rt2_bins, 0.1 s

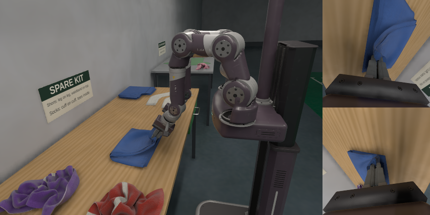R 421 -68 872, 55 17 -82, -84 5 -55, 4. L 427 64 872, 55 -16 -82, 83 5 55, 7. Base. Camera 153 928 1401, 24 -89 -38, -97 -24 -5

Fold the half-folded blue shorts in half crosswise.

0 124 128 123 130 120 128 255 125 128 124 126 120 128 235 128 128 128
